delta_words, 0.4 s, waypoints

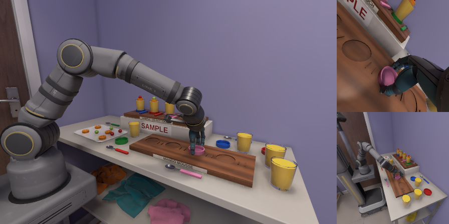R 103 250 531, 1 100 0, 52 0 86, 53, tips 13 6 105, 20 72 105, 5 72 105. Base. Camera 283, 0 21 98, 100 0 0

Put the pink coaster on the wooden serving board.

R down 1 away 1 tipaway 0 open 3t500499500i500502500m500502500 B500500500
